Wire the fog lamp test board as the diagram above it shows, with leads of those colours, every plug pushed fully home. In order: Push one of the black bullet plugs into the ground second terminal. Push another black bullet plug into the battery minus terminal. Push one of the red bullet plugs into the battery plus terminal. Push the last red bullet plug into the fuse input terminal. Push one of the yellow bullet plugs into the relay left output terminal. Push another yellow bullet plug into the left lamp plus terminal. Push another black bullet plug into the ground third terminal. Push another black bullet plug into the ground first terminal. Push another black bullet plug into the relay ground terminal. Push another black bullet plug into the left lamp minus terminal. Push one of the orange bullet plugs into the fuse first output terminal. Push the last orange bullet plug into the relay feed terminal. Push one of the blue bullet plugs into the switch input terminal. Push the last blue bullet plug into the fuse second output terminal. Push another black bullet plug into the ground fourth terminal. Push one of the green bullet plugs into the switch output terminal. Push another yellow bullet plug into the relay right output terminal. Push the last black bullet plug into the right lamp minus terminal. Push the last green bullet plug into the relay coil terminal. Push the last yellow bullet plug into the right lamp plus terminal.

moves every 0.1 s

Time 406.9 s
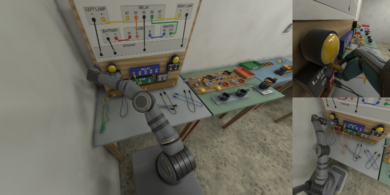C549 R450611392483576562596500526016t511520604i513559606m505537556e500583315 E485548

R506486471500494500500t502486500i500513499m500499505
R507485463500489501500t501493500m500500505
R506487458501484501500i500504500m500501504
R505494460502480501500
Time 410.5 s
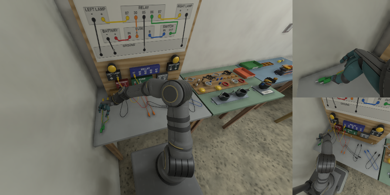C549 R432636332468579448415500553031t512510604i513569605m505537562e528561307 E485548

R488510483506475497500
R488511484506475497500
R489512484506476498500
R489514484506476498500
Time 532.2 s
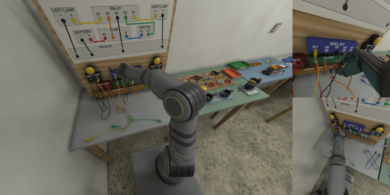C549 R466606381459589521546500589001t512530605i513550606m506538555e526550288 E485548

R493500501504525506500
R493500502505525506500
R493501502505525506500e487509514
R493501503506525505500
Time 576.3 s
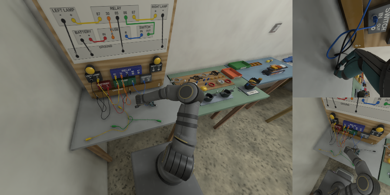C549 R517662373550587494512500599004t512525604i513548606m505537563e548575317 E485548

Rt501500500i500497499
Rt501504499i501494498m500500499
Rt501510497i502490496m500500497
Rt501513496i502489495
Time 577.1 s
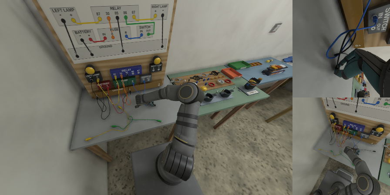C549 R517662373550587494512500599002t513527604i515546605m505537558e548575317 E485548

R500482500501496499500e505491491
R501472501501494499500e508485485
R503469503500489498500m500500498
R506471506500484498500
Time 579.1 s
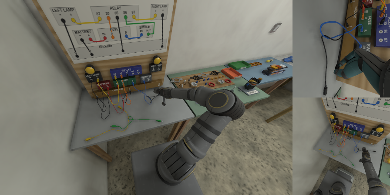C549 R530648392533578554414500552002t514527604i515546605m505538553e568567297 E485548

R513502516503475499500
R512502516503474499500
R512502517503474499500
R512503517503474499500
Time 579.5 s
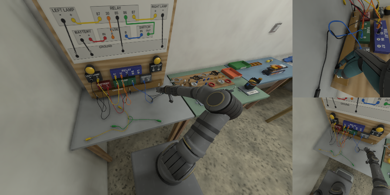C549 R533649397517575564403500526002t514527604i515546605m505538553e568569299 E485548

R512503519503475500500e497516521
R512504520504475500500e494519525
R510505523504475500500e490523530
R508507526504475500500e488531534
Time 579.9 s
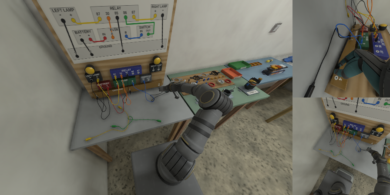C549 R537650403499573569400500498002t514527604i515546605m505538553e567575306 E485548

R504510528503478500500e486537537
R500513529502483500500e483539535
R496513526502488500500e482535529
R495510521501492500500e483529523
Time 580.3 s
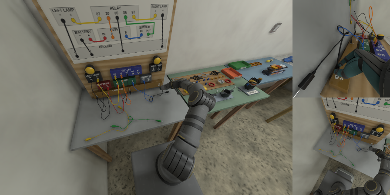C549 R537654412484571569403500477002t514527604i515546605m505538553e562586317 E485548

R496507514
hold
hold
hold
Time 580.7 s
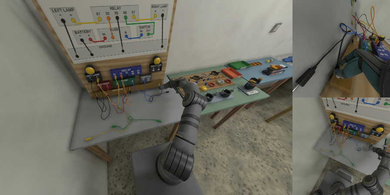C549 R536656416481571568404500473002t514527604i515546605m505538553e559591321 E485548

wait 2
R499498501
R498497502
R497497503
R497498504
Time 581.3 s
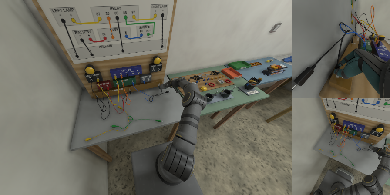C549 R535655416481570568404500474002t514527604i515546605m505538553e559591321 E485548

R497500506
R498500507
hold
hold
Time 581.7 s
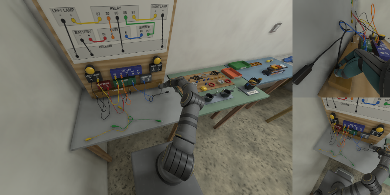C549 R535655418481571568404500473002t514527604i515546605m505538553e558593322 E485548

hold
hold
R499501504t501515494i502485494
R499502507t502524490i504477489m500500501
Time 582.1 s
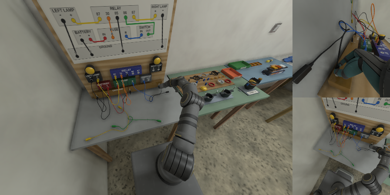C549 R535655418481571568404500474002t514527604i516546606m505538553e558594323 E485548

R498502509t503528487i503472485
R498501509i502471483m501500500
R499501510m500500499
R500500510i505472484
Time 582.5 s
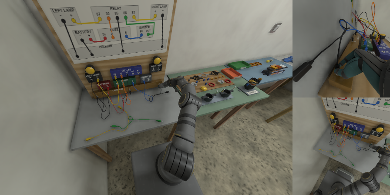C549 R534655420481571568404500473001t514529604i514546606m506538553e556597324 E485548

R500500511501500500500
R500500511
R501501512t501526488i505471483
R501501512
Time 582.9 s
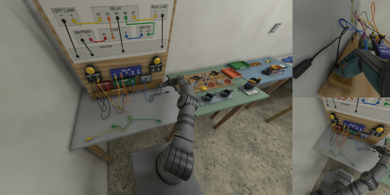C549 R534655422480571568404500472001t516529604i514547606m505538553e555600326 E485548

hold
R501502509
hold
hold
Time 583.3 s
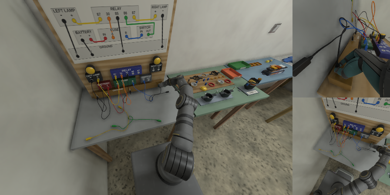C549 R534655423480571568404500472000t516530603i514548606m505538553e554602327 E485548

hold
R501502504t500519492i504476488
R500501501t500507498i501491497
R499501498t500499500i500501500
R499501497t500498500
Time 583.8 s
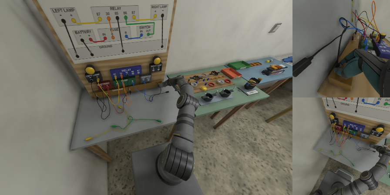C549 R534655422481571568404500473001t516530603i514550606m505538553e555599326 E485548

R499501497t500498500i500501500
R500500497t500498500i500501500e498493499
R501496494500501500500t500495500i500506499m500500501e499487498
R502492490499502500500t498487501i499511499m500500502e502479493
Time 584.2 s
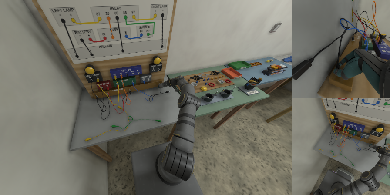C549 R534656421481570569404500473005t516527603i514551606m505538553e555596324 E485548

R504485483499505500500t498484501i499515499m500499506
R505480477498509500500t498486501i499513500m500500505
R503478474498515500500t499493500m500500505
R502480475497520499500m500500504
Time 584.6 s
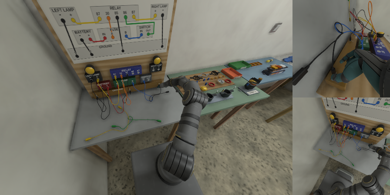C549 R535650415487571569402500482030t513510605i513568606m505537559e557583318 E485548

R500482477497523499500t499500500m500499504
R499485479497524500500t499500500
R498486481497525500500
R498488483498525500500
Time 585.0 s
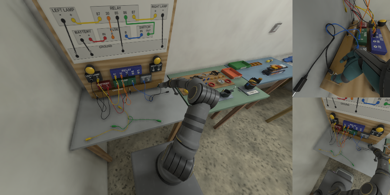C549 R536645408505573568400500507030t513510605i513569606m505536562e556569309 E485548

R497488484498525500500e493474475
R497489484498525501500
R497490483498525501500
R497492483498525501500
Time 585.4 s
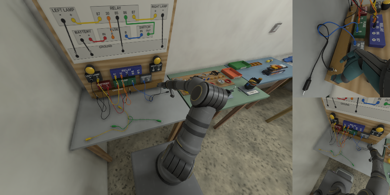C549 R536641403523574563406499535030t513510604i513569606m505536563e554561301 E485548

R496494483498523500500e479481484
R496495484498521500500e464481487
R496495485499519500500
R496494486500520500500
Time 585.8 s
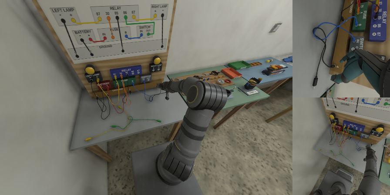C549 R535640398535575555416500554030t513510604i513569606m505536563e545556297 E485548

R497494485500522500500
R496494485500522500500
R496494485500522501500
R496495485500521501500
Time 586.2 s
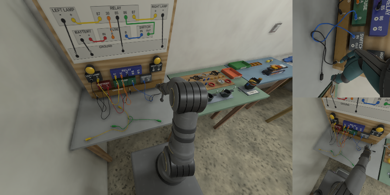C549 R534638392548576544432501573030t513510604i513569606m505536563e529552293 E485548

R495496484500521500500
R495496484500521500500
R494496483501523499500
R493495482501524499500
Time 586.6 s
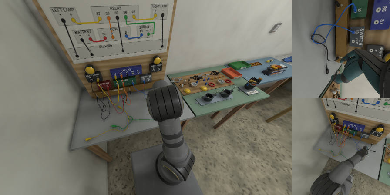C549 R533638386556576531450501587030t513510604i513569606m505536563e512553288 E485548

R492495480502525499500
R491495479502526499500
R491496477502526499500
R491497475501526498500
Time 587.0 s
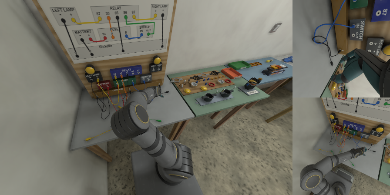C549 R531638379563576515476501597030t513510604i513569606m505536563e488565280 E485548

R491499472501526498500
R491501468501526498500e457561472
R490504462501526498500
R490506454500525498500
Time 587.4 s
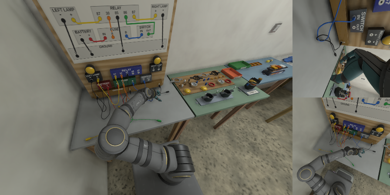C549 R528638368567575498504500600030t513510604i513569606m505536563e474583271 E485548

R490510445500522498500
R491514438499517498500
R491520436499512498500
R492525438499508498500
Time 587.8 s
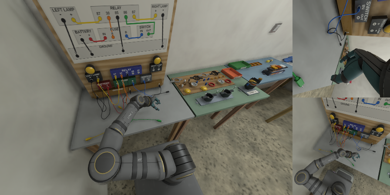C549 R524642350566573484524499597030t513510604i513569606m505536563e470595256 E485548

R494531450499505498500e506524454
R497536464
R499534479499503499500
R500529489
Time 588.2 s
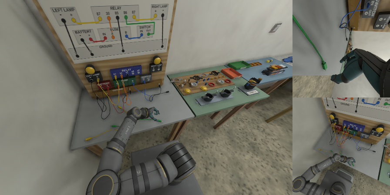C549 R522652336567572481528499596030t513510604i513569606m505536563e471602243 E485548

R500519495
hold
hold
hold
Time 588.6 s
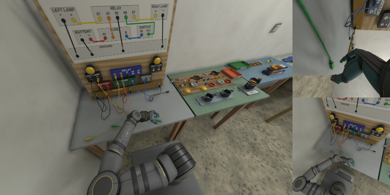C549 R522657334567572480530499595030t513510604i513569606m505536563e471604243 E485548

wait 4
R501500501
hold
hold
R503502503499500500500t500504500i500496500
R505504505t500505500i500495500
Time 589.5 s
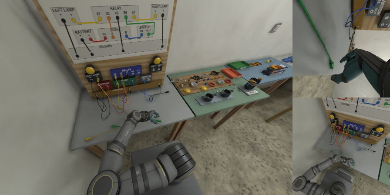C549 R522657334567572480530499595029t513511605i513568606m505536563e471604243 E485548

R508508507499499501500t500505500
R508511507499499501500t500504500i500494500
R507514505t500504500i500494500
R504515503t500504500i500493500
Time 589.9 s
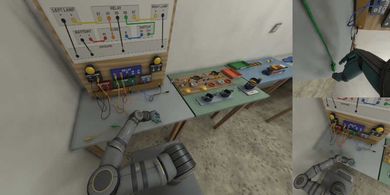C549 R524661336566572479529501596019t513517605i513560606m505536563e470604247 E485548

R502513502t500504500i500493500
R501510501t500504500i500493500
Rt500504500i500493500
Rt500505500i501493500
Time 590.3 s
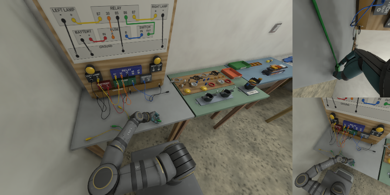C549 R524664337566572479529501596010t513521605i513552606m505536563e470605248 E485548

Rt500505500i501493500
Rt500505500i501492499
Rt500505500i501492499
Rt500501500i501495499
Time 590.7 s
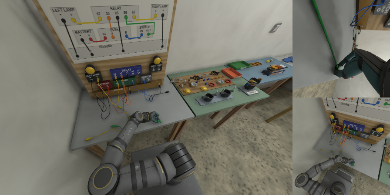C549 R524664337566572479529501596004t513525605i513547606m505536563e469605248 E485548

Rt500505498i501492497m500500499
Rt501510497i502488496m500500497
Rt501512496i502488495
Rt501513496i502487495m500500497
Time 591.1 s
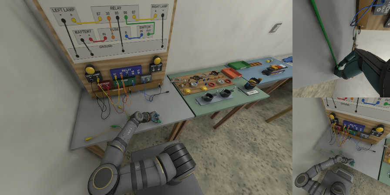C549 R524664337566572479529501596002t513526604i514545606m505536560e469605248 E485548

Rm500500497
Rt501511497i502488496
R502497502t500505499i501494498m500500497
R503492503t500506499i501493498
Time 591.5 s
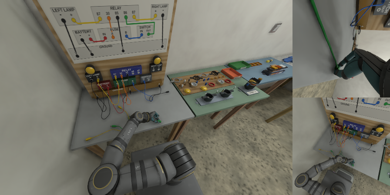C549 R525663337566572479529501596003t513525605i514546606m505536556e470605248 E485548

R504487504501500500500i501494498m500500498
R504484504t501507498m500501499
R504486504
R503491503t501506498
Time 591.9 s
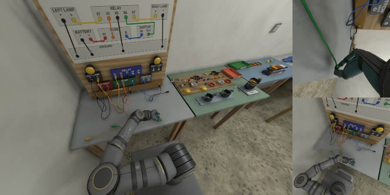C549 R526659338566572480529500596003t513526604i513546606m505537555e470603248 E485548

hold
hold
hold
B500499500
B500491500
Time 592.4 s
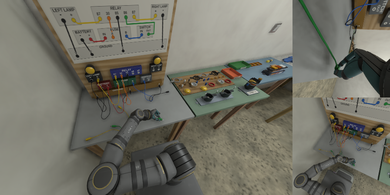C549 R526658338566572480529500596003t513525604i514546606m505537555e470602249 E485548

B500476500
B501460500
B501450500
R501500501 B501450500
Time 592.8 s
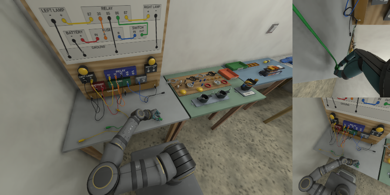C549 R526658338566572480529500596003t513525604i514546606m505537555e470602249 E485548

B501458500
B500472500
hold
hold
